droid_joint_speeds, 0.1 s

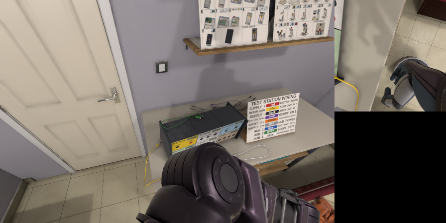R joints -56 15 21 83 91 -24 87, 56 -358 861, 89 16 -43, -41 -18 -90, 11, tips 14 23 91, 14 56 92, 5 36 62, -9 34 56, -18 33 49. Torso joints 921. Base. Head -65 44. Camera 75 -78 1646, 31 -64 -70, -91 -42 -1

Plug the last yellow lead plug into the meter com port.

[0.00, 0.00, -0.01, 0.01, -0.02, 0.01, 0.01, 0.86, 0.000, 0.000, 0.000, 0.000, 0.000, 0.000, 0.000, 0.000, 0.000, 0.000, 0.000, 0.000, 0.000, 0.000, 0.000, 0.000, 0.204, 0.018, -0.28, 0.00, 0.00]
